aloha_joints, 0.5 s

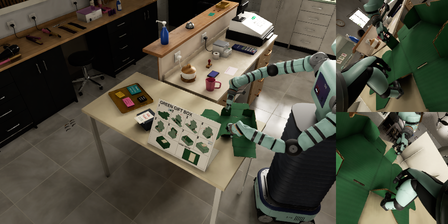R joints 52 36 -50 65 110 -58 -43, 563 -120 911, 12 10 -99, 27 95 13, 20, tips 16 18 88, 13 65 91, 6 37 62. L joints 42 24 -24 68 91 -76 -35, 559 112 912, 13 -10 -99, -30 94 -13, 21, tips 16 -17 88, 13 -66 91, 5 -36 62. Torso joints 342. Base. Camera 728 1325 2113, 14 -74 -65, -99 -16 -2
[0.730, 0.420, -0.424, 1.189, 1.582, -1.320, -0.611, 0.26, 0.016, -0.017, 0.088, 0.013, -0.066, 0.091, 0.005, -0.036, 0.062, 0.900, 0.629, -0.869, 1.140, 1.914, -1.019, -0.744, 0.25, 0.016, 0.018, 0.088, 0.013, 0.065, 0.091, 0.006, 0.037, 0.062, 0.342, 0.000, 0.000, 0.000]

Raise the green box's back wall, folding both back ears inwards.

[0.760, 0.385, -0.458, 1.223, 1.532, -1.306, -0.523, 0.31, 0.015, -0.014, 0.090, 0.013, -0.066, 0.091, 0.005, -0.036, 0.062, 0.939, 0.606, -0.899, 1.189, 1.853, -0.996, -0.635, 0.30, 0.017, 0.015, 0.089, 0.013, 0.066, 0.091, 0.006, 0.037, 0.063, 0.342, 0.000, 0.000, 0.000]
